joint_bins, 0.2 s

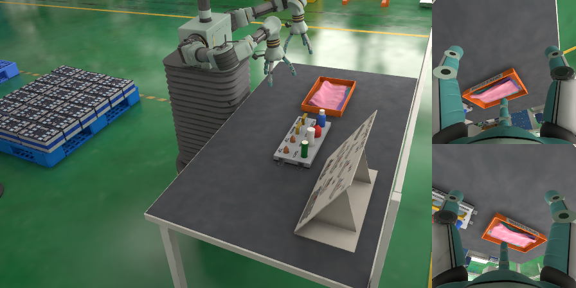R joints 105 35 -85 109 -121 120 124, 472 -145 174, 10 0 -99, 0 100 0, 142, tips 0 -82 147, 71 41 146, -71 41 147. L joints 105 43 -85 110 -122 121 116, 472 202 174, 10 0 -99, 0 100 0, 142, tips 0 82 147, 71 -41 147, -72 -41 146. Torso joints 253. Base. Camera 1060 -1712 990, -43 69 -58, 88 47 -9

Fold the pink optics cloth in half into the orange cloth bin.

129 131 129 131 132 131 127 255 128 128 128 128 128 128 128 128 128 132 131 126 131 134 129 128 255 128 128 128 128 128 128 128 128 128 128 128 128 128
